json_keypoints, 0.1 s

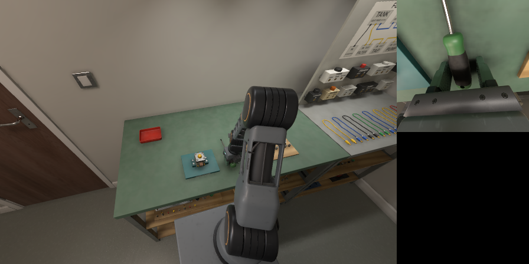R 396 -141 15, 1 0 -100, -1 -100 0, 50. Base. Head -15 47. Camera 17 146 714, 66 -18 -73, -26 -97 0
{"arm": {"points": [394.5, -141.0, 135.4, 396.6, -105.9, 15.4, 395.7, -176.2, 15.4]}, "base": [0.0, 0.0, 0.000], "head": [-0.262, 0.821]}

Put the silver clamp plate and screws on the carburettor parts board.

{"arm": {"points": [395.0, -141.1, 135.7, 396.9, -103.0, 15.7, 396.0, -179.5, 15.8]}}
